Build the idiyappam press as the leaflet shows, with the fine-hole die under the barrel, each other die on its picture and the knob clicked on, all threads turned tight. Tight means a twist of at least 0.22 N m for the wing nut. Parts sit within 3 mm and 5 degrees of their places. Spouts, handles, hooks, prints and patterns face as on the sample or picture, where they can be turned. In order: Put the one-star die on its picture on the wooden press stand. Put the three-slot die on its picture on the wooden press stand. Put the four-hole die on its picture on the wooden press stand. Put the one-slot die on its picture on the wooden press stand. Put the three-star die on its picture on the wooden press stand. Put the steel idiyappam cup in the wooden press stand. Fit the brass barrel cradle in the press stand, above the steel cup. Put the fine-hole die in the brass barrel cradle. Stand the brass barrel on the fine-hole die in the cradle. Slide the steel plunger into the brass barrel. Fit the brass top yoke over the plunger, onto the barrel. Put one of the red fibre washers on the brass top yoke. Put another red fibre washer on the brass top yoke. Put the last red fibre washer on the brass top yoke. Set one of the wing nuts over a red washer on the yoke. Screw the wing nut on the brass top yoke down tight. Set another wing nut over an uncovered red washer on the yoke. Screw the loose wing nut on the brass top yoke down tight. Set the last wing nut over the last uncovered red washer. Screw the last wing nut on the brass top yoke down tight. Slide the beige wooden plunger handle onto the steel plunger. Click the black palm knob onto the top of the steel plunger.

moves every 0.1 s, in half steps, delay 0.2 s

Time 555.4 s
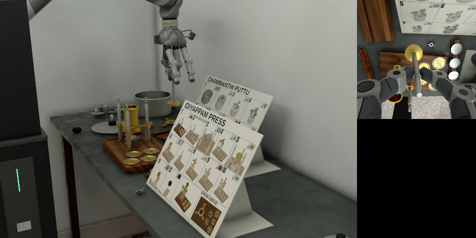C516 R494587700503600495544495410005t500484675i530594676m500513677r470595676e400489726

hold
hold
R480480499
R457462495500502500500
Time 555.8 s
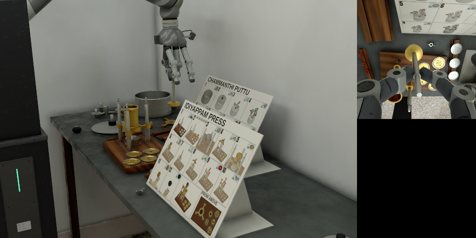C516 R494587700503600495544495410005t500484675i530594676m500513677r470595676e400489726

R429442495
R407434492500502500500
R391444492499504502500
R384460492
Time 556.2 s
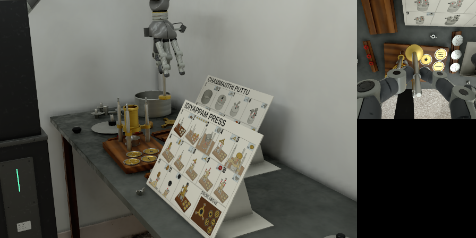C516 R477575698504600496542494409005t500484675i530594676m500513677r470595676e386476726

R393476494500502503500
R411492494500502503500
R444520495
R473544498
